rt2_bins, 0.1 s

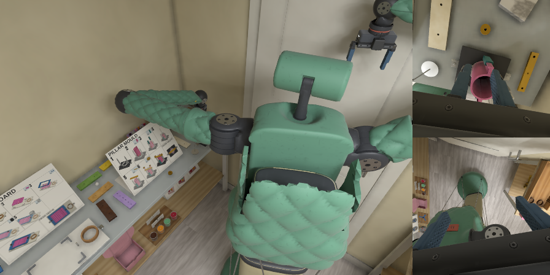R 347 -235 782, 0 0 -100, 0 -100 0, 110. L 665 523 150, 8 15 -98, 91 -41 1, 33. Base. Camera -651 135 1289, 70 18 -69, 21 -98 -4

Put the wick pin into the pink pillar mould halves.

0 128 128 128 128 128 128 0 112 127 134 124 130 135 180 128 128 128
